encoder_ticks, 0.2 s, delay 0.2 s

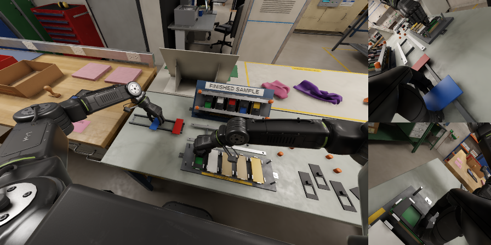R joints 87 36 -111 120 84 -34 -15, 359 0 924, 1 2 -100, -10 100 1, 10, tips 14 23 104, 13 53 106, 6 38 53, -9 36 47, -18 35 43. L joints 66 56 -81 82 115 -67 -81, 499 255 898, 0 0 -100, 9 100 0, 36, tips 13 -14 105, 20 -62 105, 5 -63 105, -9 -34 55, -18 -33 49. Torso joints 762. Base. Camera 127 18 1426, 60 14 -79, 22 -97 0
3039,2462,783,3417,3006,1657,1883,10,14,23,104,13,53,106,6,38,53,-9,36,47,-18,35,43,2799,2683,1125,2979,3361,1286,1127,36,13,-14,105,20,-62,105,5,-63,105,-9,-34,55,-18,-33,49,762,0,0,2048

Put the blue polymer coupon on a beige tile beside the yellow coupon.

3066,2516,786,3455,3035,1644,1864,14,13,21,104,12,58,105,6,37,61,-9,33,53,-18,34,47,2811,2690,1128,2995,3361,1278,1143,8,14,-31,101,19,-50,103,5,-52,103,-9,-34,52,-17,-33,46,762,0,0,2048
